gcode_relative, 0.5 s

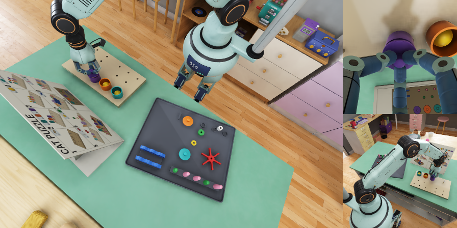R 474 -352 83, -1 -1 -100, 68 73 -2, 10, tips 0 -14 145, 11 6 145, -11 7 145. Base. Camera 697 154 688, -41 -13 -90, -57 81 14

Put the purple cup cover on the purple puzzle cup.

G91 G1 X0.3 Y-0.2 Z-7.5 A0.0 B0.0 C0.0 S0.0
